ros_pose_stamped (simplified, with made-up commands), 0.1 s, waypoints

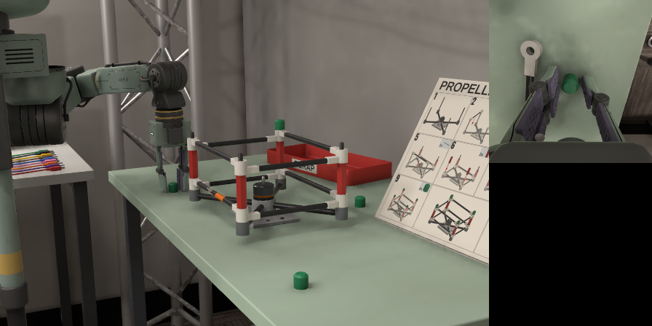R 513 -47 20, 0 0 -100, -97 22 0, 32. Base. Camera -239 -1395 389, 57 80 -21, 81 -58 -3
pose: {position: {x: 0.5131, y: -0.0468, z: 0.0202}, orientation: {x: 0.623, y: -0.783, z: 0.001, w: 0.001}}
gripper: {position: 0.0320}
base: {forward: 0.0000, left: 0.0000, turn_left: 0.000}

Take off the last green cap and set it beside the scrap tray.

pose: {position: {x: 0.5152, y: -0.0493, z: 0.0855}, orientation: {x: 0.626, y: -0.779, z: 0.000, w: 0.002}}
base: {forward: 0.0005, left: -0.0001, turn_left: 0.000}
